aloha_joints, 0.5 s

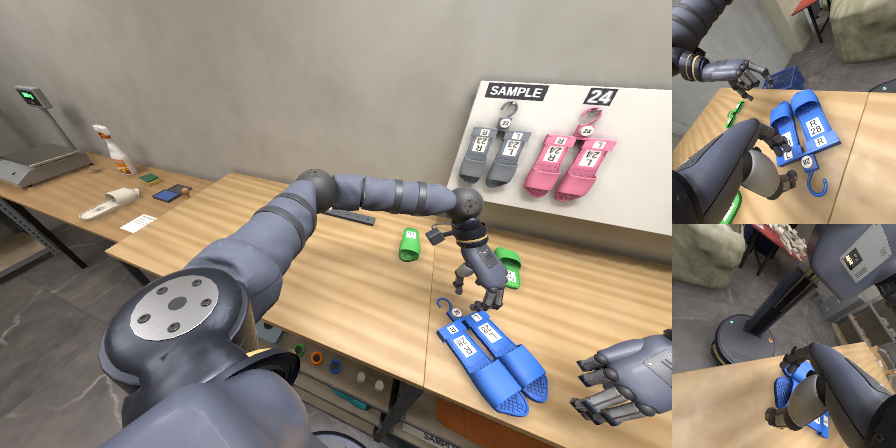R joints 87 33 -94 76 124 -97 -119, 500 -155 77, 3 10 -99, -94 33 0, 61, tips 15 8 124, 23 85 125, 6 85 125, -10 40 66, -21 39 60. L joints 83 35 -88 86 114 -65 -56, 530 75 73, 0 1 -100, 16 99 2, 27, tips 16 -27 123, 23 -69 125, 6 -70 124, -10 -40 65, -21 -39 58. Torso joints 667. Base. Head 48 40. Camera 107 64 538, 51 57 -64, 74 -67 0
[1.449, 0.614, -1.533, 1.498, 1.983, -1.137, -0.977, 0.29, 0.016, -0.027, 0.123, 0.023, -0.069, 0.125, 0.006, -0.070, 0.124, -0.010, -0.040, 0.065, -0.021, -0.039, 0.058, 1.524, 0.583, -1.636, 1.325, 2.170, -1.700, -2.081, 0.64, 0.015, 0.008, 0.124, 0.023, 0.085, 0.125, 0.006, 0.085, 0.125, -0.010, 0.040, 0.066, -0.021, 0.039, 0.060, 0.667, 0.000, 0.000, 0.000, 0.838, 0.697]

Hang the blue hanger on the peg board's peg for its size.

[1.540, 0.746, -1.686, 1.874, 1.356, -0.832, 0.225, 0.40, 0.015, -0.020, 0.124, 0.024, -0.074, 0.125, 0.006, -0.074, 0.125, -0.010, -0.040, 0.067, -0.021, -0.039, 0.060, 1.530, 0.582, -1.638, 1.325, 2.174, -1.701, -2.080, 0.64, 0.015, 0.008, 0.124, 0.023, 0.085, 0.125, 0.006, 0.085, 0.125, -0.010, 0.040, 0.066, -0.021, 0.039, 0.059, 0.665, 0.000, 0.000, 0.000, 0.836, 0.697]
